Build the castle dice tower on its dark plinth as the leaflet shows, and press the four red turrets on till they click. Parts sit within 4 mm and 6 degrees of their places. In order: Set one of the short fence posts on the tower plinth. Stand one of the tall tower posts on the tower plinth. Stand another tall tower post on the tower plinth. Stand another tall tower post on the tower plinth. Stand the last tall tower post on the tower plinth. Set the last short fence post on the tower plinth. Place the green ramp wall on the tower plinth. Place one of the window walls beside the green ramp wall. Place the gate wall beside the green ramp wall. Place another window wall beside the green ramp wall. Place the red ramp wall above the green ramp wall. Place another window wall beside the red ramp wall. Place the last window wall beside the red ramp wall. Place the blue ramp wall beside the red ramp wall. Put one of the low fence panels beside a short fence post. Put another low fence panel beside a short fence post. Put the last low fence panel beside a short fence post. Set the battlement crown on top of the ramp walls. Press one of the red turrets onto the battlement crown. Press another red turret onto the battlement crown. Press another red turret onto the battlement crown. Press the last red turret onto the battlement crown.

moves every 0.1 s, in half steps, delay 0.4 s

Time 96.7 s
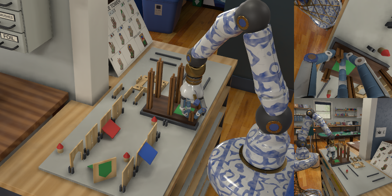C534 R549731565499600500409500542011t500470646i505501647m494501647e577608518

Rt500488500i514509499m486509499
Rt500483501i523514500m477514500
Rt500489501i520513500m480513500
Rt500496500
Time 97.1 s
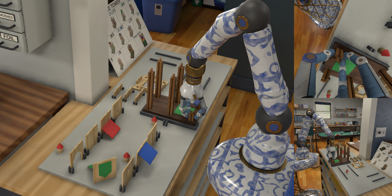C534 R549731565499600500409499542017t500468646i508503647m492503647e577608518

R500496500t500503500i495498500m505498500
R501472496t500508500i490495500m510495500
R501446490500498500500t500512500i489494500m511494500
R506432460500496500500t500512500i495497500m505497500
